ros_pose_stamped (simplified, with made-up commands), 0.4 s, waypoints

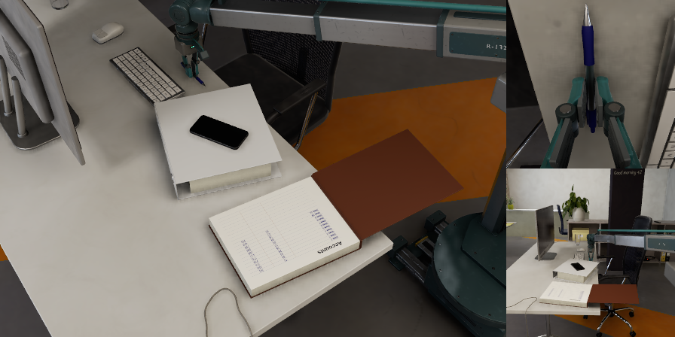R 566 -890 756, 0 0 -100, 100 -1 0, 8. Base. Camera 1345 568 2112, -38 -55 -74, -81 59 -3
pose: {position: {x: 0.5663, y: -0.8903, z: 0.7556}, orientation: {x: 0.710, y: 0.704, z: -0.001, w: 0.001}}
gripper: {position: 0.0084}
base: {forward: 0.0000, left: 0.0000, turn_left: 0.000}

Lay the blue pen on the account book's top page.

pose: {position: {x: 0.5697, y: -0.8778, z: 0.8369}, orientation: {x: 0.710, y: 0.704, z: -0.001, w: 0.000}}
gripper: {position: 0.0000}
base: {forward: 0.0000, left: 0.0002, turn_left: 0.000}
